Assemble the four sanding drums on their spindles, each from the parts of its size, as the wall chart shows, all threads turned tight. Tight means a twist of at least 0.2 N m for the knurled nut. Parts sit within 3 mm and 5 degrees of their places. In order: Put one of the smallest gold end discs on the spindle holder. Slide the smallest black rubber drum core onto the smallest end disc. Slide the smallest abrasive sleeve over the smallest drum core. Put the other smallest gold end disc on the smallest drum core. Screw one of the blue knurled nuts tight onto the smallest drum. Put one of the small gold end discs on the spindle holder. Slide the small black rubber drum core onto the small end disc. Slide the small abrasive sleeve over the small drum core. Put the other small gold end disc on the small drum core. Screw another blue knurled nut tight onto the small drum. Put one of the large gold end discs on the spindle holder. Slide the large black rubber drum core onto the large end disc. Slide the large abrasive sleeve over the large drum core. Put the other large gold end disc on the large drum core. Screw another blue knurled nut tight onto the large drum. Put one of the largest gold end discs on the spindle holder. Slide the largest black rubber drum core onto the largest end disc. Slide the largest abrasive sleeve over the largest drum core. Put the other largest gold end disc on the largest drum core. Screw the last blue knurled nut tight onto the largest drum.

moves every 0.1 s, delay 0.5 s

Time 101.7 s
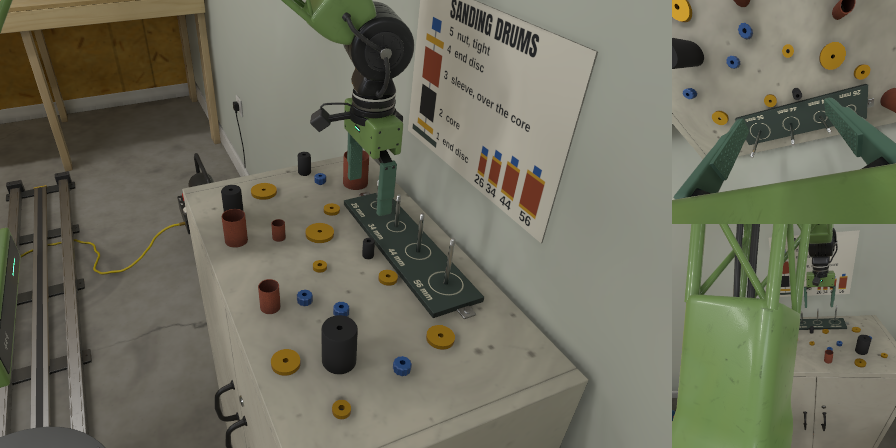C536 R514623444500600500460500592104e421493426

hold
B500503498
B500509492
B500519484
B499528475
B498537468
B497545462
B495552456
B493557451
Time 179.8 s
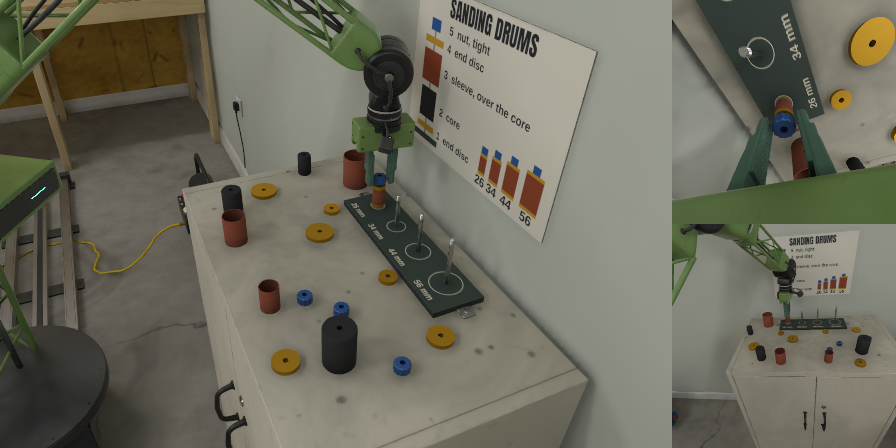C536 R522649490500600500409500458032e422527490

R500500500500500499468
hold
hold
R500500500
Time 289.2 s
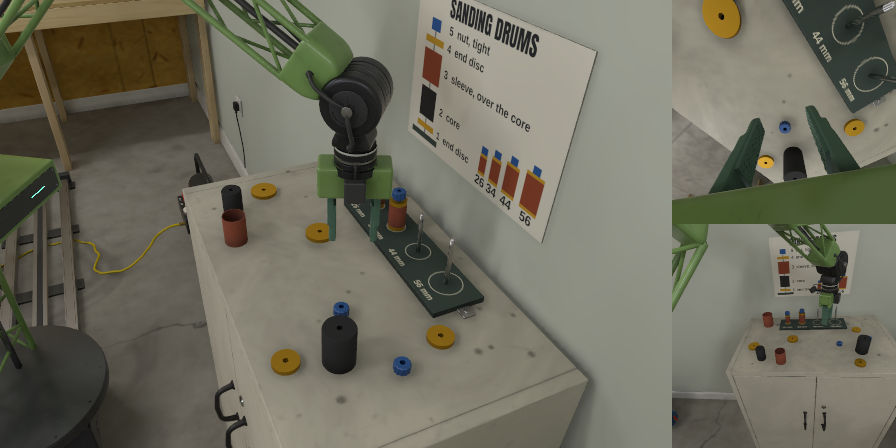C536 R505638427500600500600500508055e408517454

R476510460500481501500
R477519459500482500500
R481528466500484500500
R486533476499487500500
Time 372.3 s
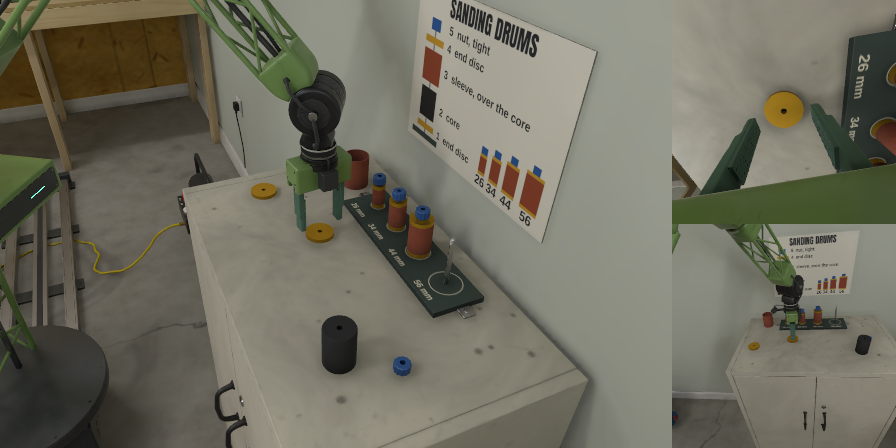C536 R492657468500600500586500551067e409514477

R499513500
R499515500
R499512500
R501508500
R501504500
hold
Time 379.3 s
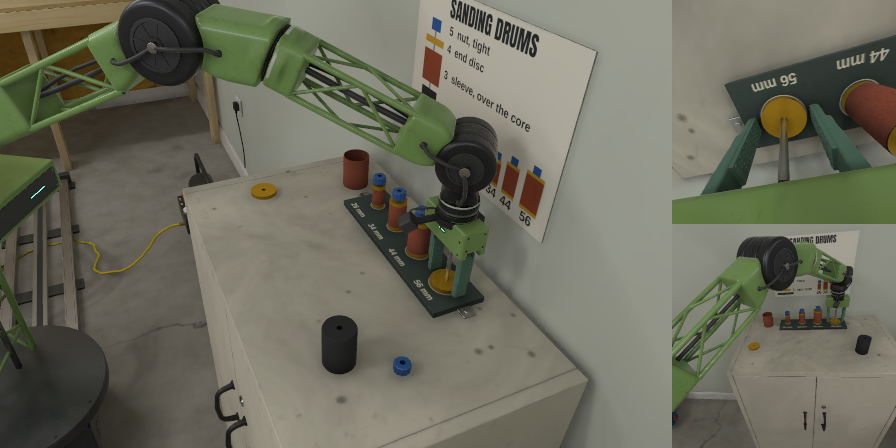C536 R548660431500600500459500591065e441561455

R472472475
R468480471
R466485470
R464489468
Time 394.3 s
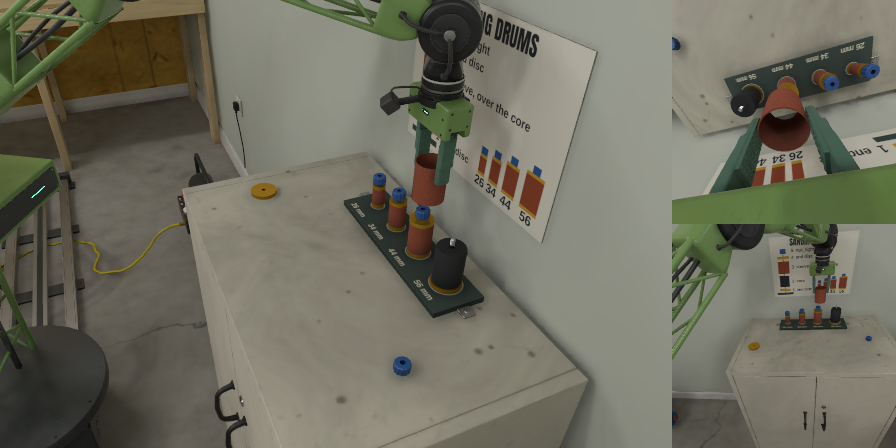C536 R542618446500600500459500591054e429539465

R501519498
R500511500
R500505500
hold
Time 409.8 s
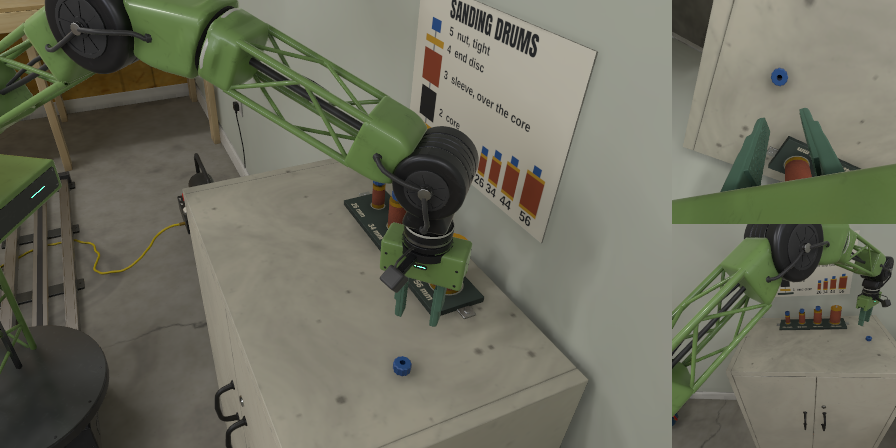C536 R529648391500600500405500532040e427550433

hold
hold
hold
hold
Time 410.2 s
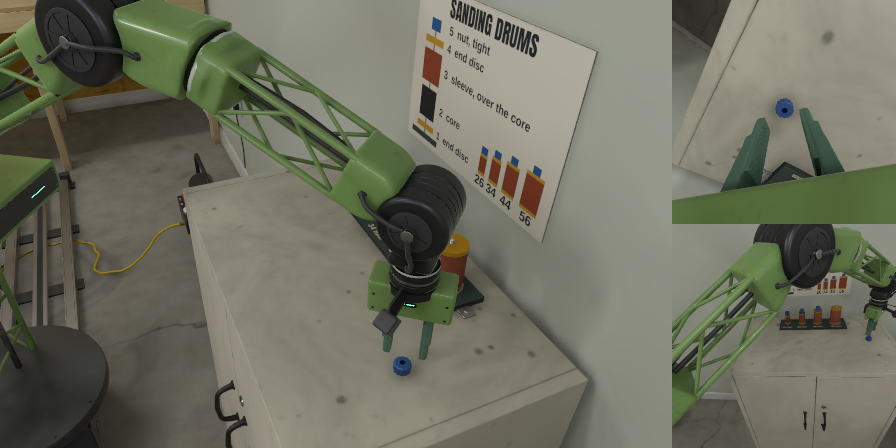C536 R527655385500600500403500524040e427552429

hold
R500509500
R500518500
R500521500
R500517500
R500510500
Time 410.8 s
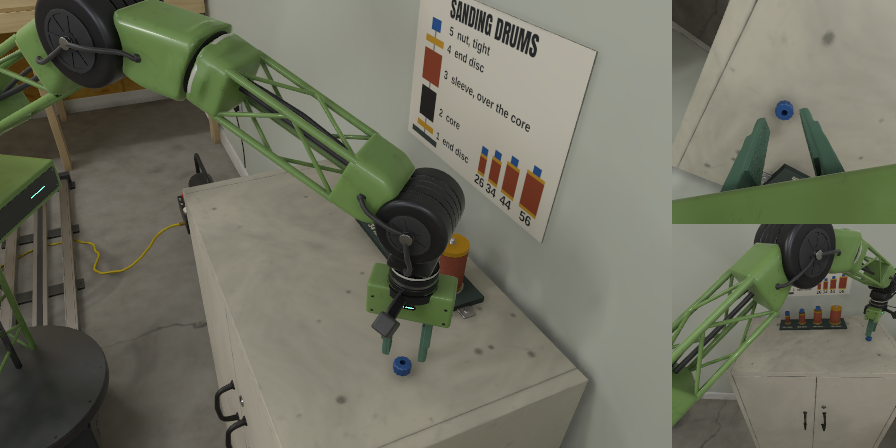C536 R526655385500600500403500525040e427552429

R500504500
R500500500
R500500500500500500475
hold
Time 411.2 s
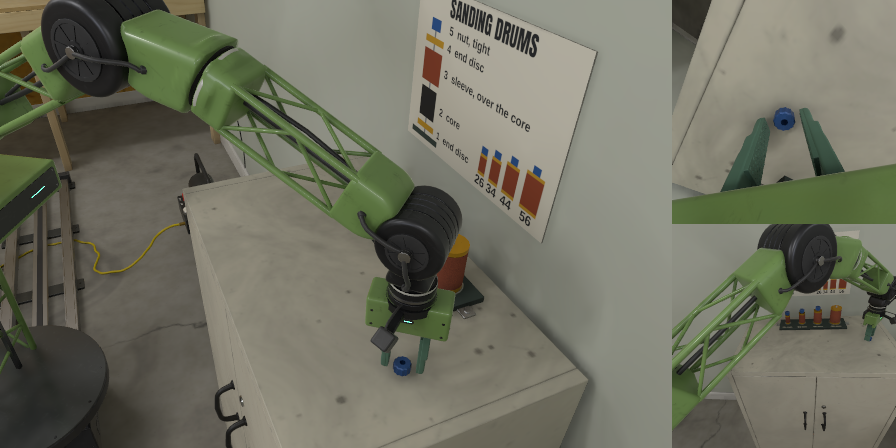C536 R526663385500600500403500525040e429555428

R500500500
hold
hold
hold
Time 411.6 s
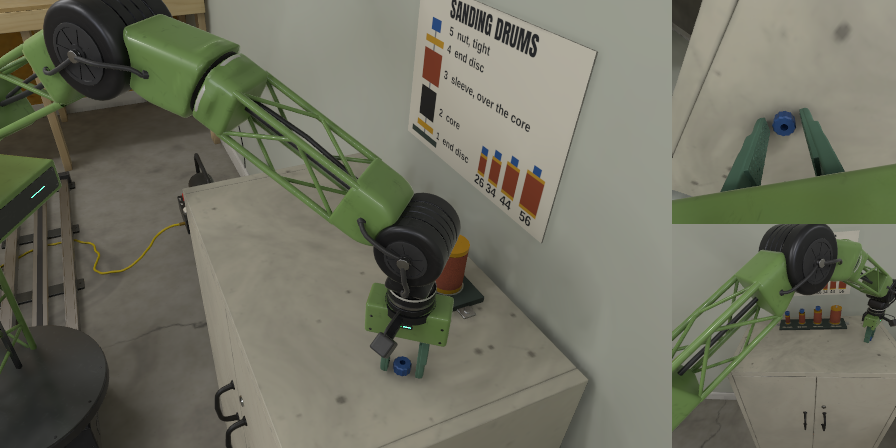C536 R526664385500600500403500525040e429556428

hold
hold
R502491503500498500500
R504482508500495500500
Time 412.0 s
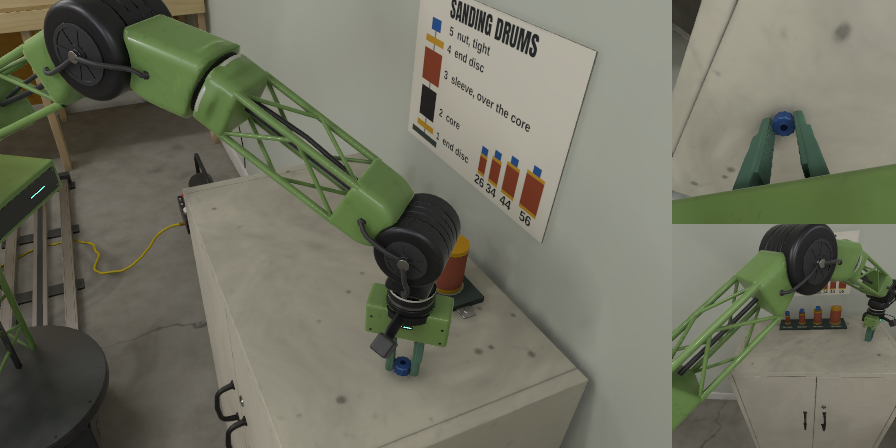C536 R526664385500600500403500525025e429556428

R508476517500490500500
R513476525500486500500
R515477528500484500500
R514479527500483501500
R513481525500483500500
R512482525500483500500
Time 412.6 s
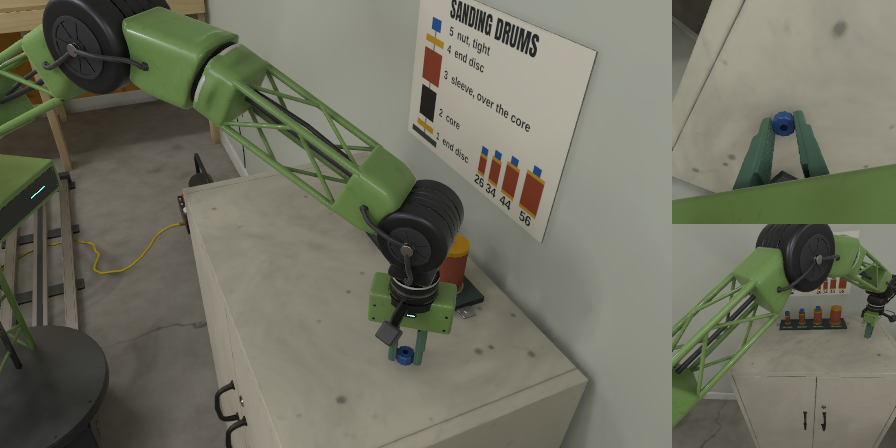C536 R528657389500600500401500516025e429553431

R512481524500484500500
R513483525500484500500
R514483525501483500500
R514482527501483500500
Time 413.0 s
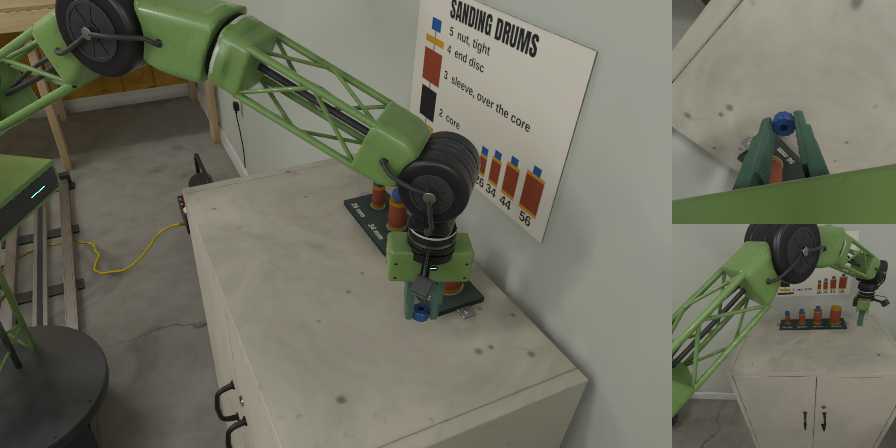C536 R534648401500600500400500491025e430551439

R515483528500483500500
R515483530500484500500
R515487531500486500500
R514493527500489500500
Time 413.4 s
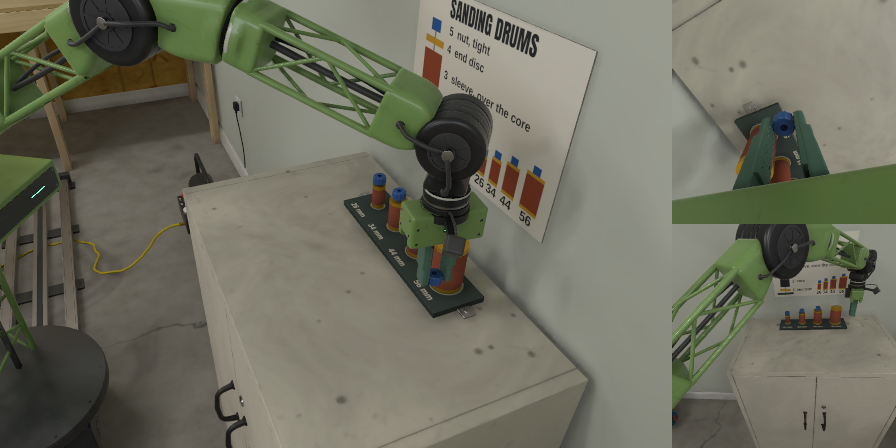C536 R540640413500600500406500465025e432550446

R510503518
R505511508
R501510503
R500504501
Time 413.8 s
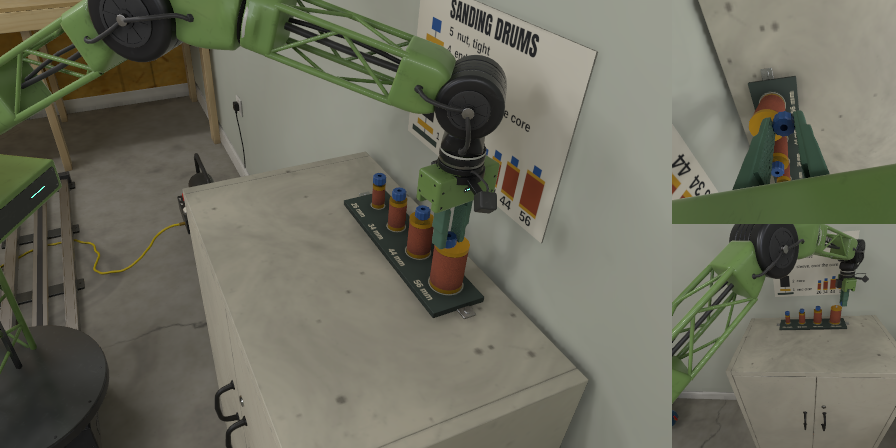C536 R546632426500600500417500444025e435552454

hold
R500500500500499500500
hold
hold
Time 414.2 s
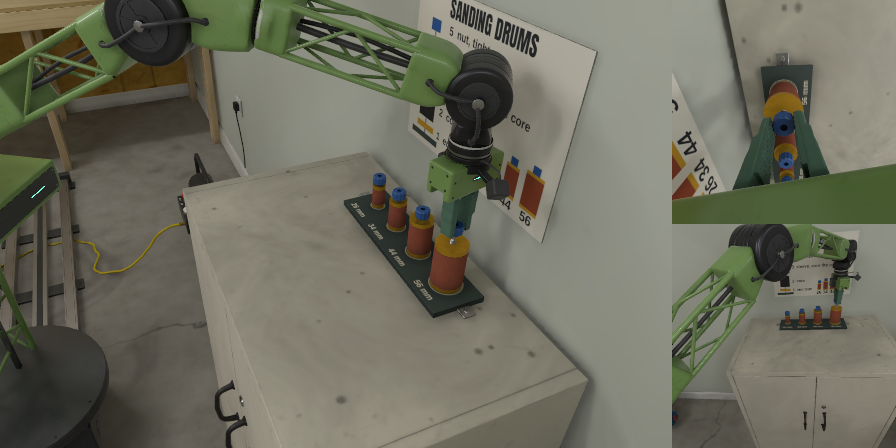C536 R549635431500600500420500440025e437555456

hold
R500501500
R500502500
R500504499
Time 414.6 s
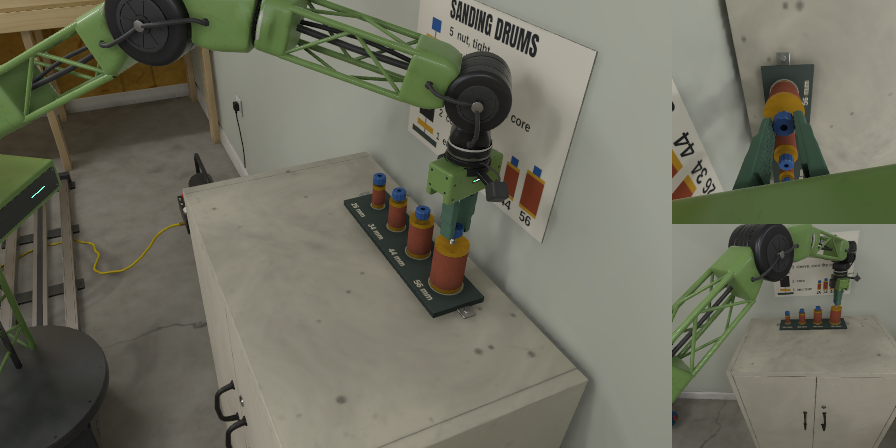C536 R549635431500600500421500439025e437554456

R500504499
R500504500
R500504501
R500504500
hold
R500502500
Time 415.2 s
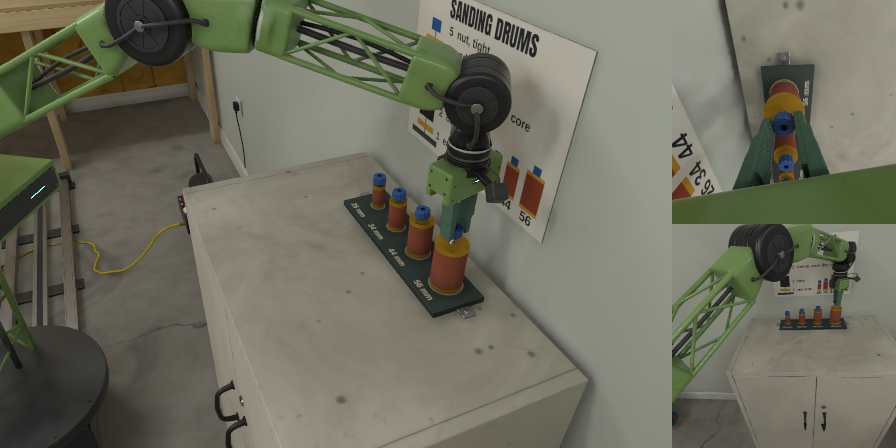C536 R549637431500600500421500439025e438555456

hold
hold
R500502500500517500500
R500502500500534500500
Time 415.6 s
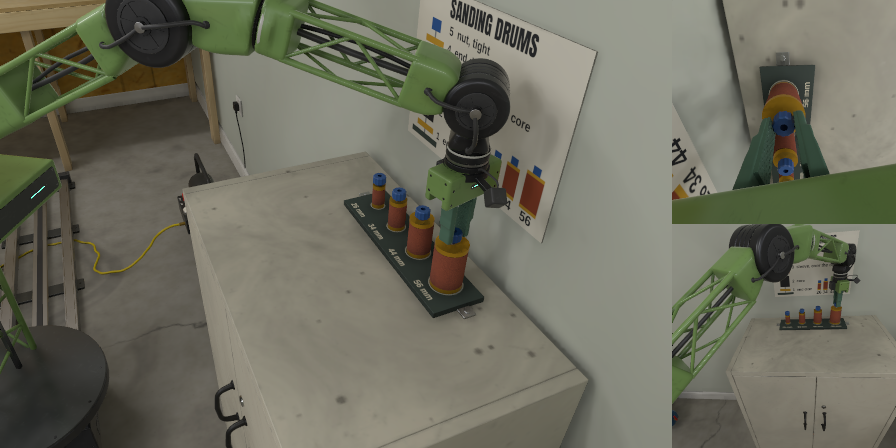C536 R549638431500600500421500439025e438555456

R500502500500540500500
R500502500500540500500
R500502500500540500500
R500502500500540500500
R500502500500540500500
R500502500500540500500
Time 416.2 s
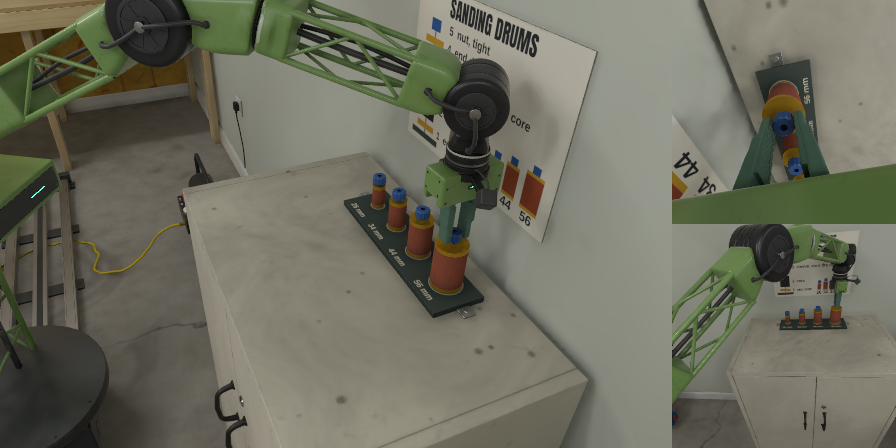C536 R549638431500600500405500468025e438555456

R500502500500540500500
R500502500500540500500
R500502500500540500500
R500502500500540500500
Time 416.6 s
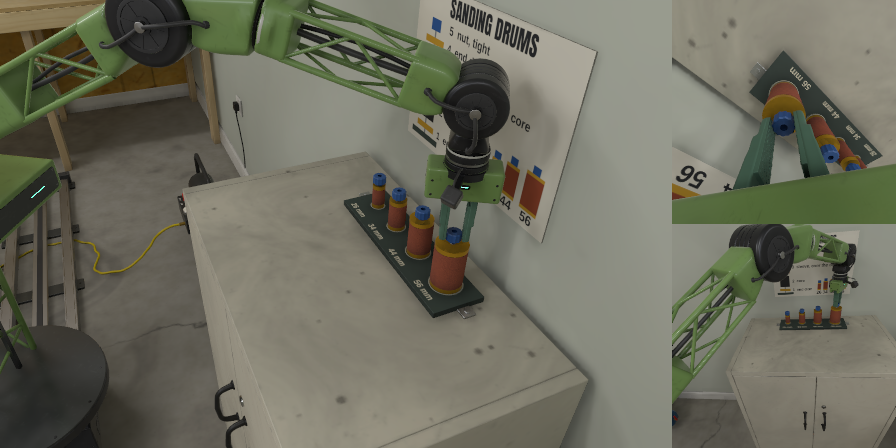C536 R549638431500600500404500528025e438555456

R500502500500540500500
R500502500500540500500
R500502500500540500500
R499502500500540500500
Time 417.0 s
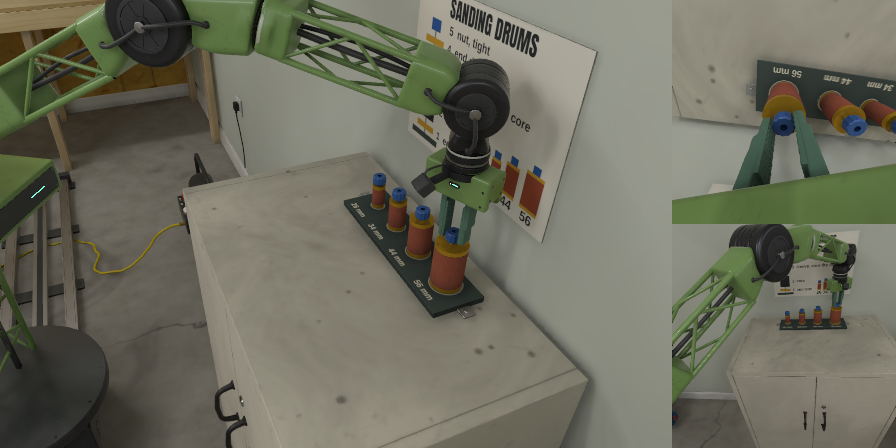C536 R549638431500600500438500578025e438555456

R499502500500540500500
R499502500500540501500
R500502501500540501500
R500502501500540500500
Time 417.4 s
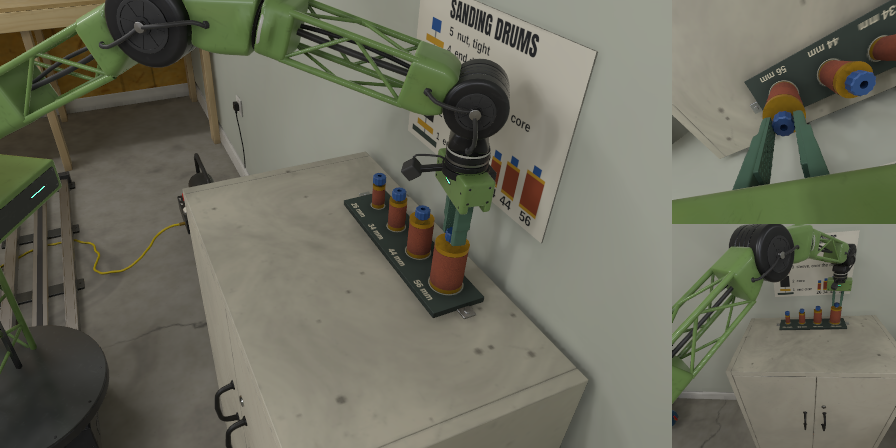C536 R549638431500600500494500600025e438555456

R500502500500540500500
R499502500500540500500
R500502501500540500500
R500502501500540501500
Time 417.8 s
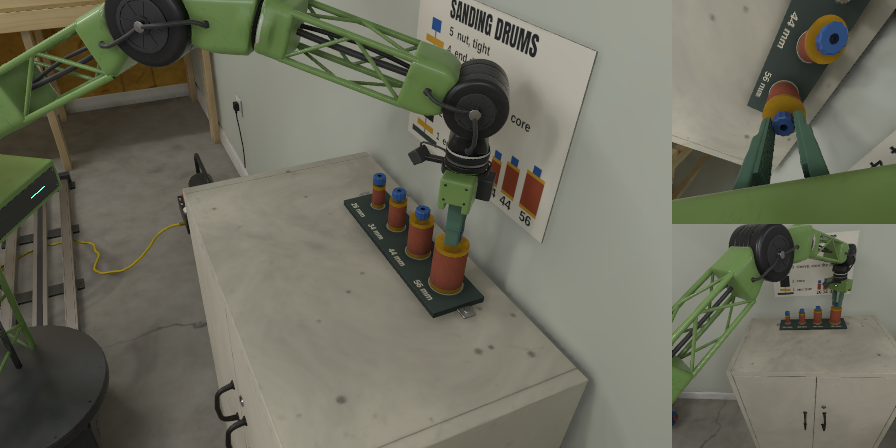C536 R549638431500600500552500585025e438555456

R500502501500540500500
R500502501500540500500
R500502501500540500500
R500502501500540500500
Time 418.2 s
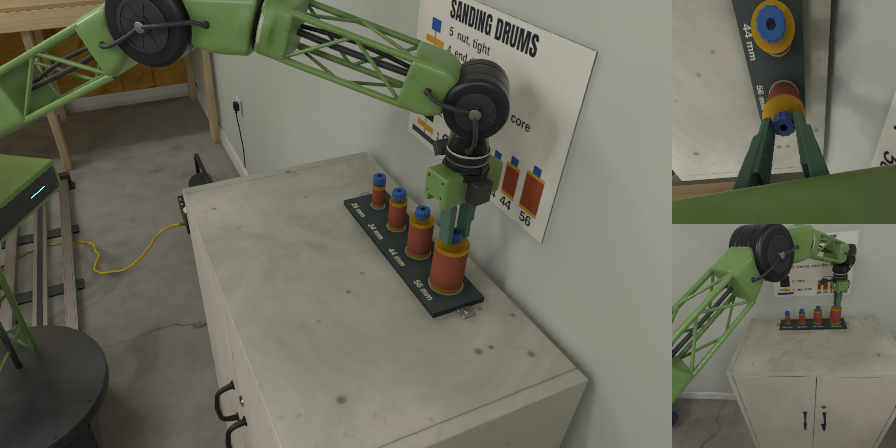C536 R549638431500600500592500540025e438555456

R500502501500540500500
R500502501500534500500
R500502501500519500500
hold
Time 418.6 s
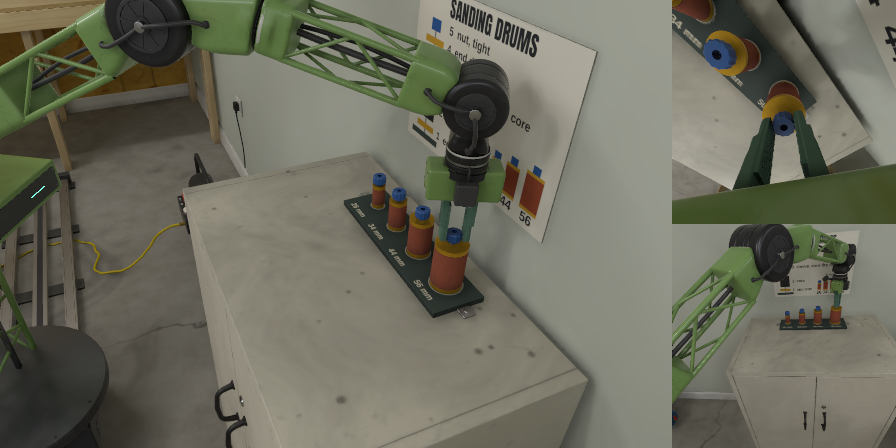C536 R549638431500600500598500480025e438555456

hold
R500500500
hold
hold
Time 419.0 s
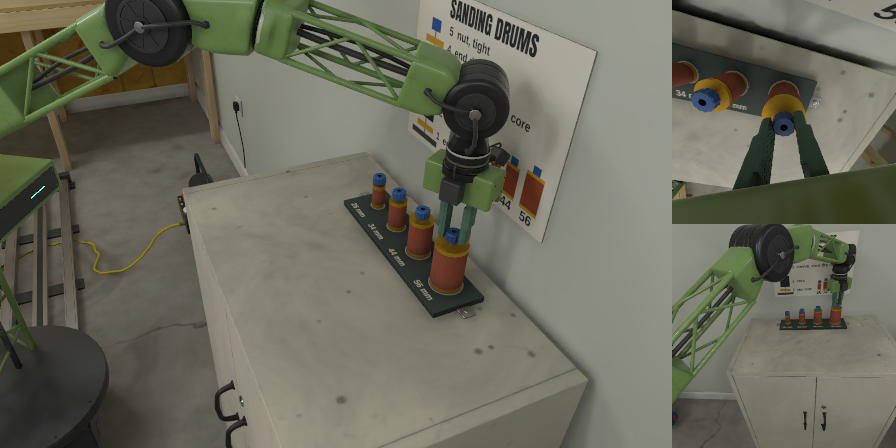C536 R549638431500600500575500434025e438555456

hold
R500500500500497500510
R500501501500483500507
R500501501500468500500
R501501500500462500500
R500501500500461500500
R500501500500461500500
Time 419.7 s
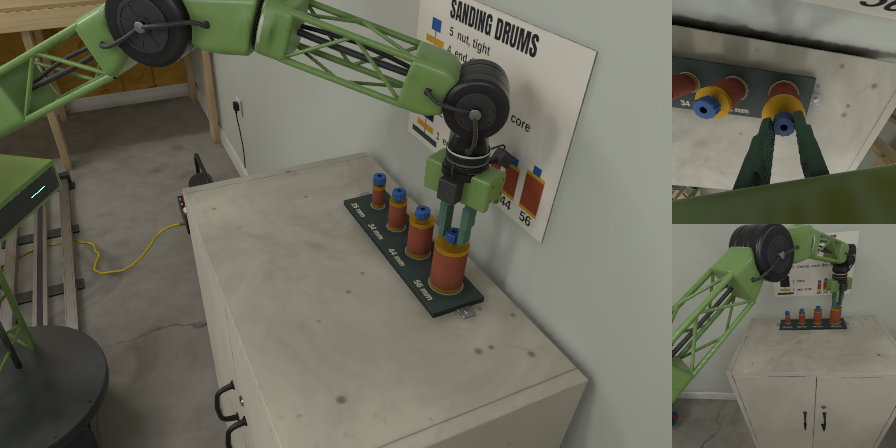C536 R549638431500600500574500433025e438555456

R500499500500461500500
R500500500500461500500
R500500500500461500500
R500500500500461501500
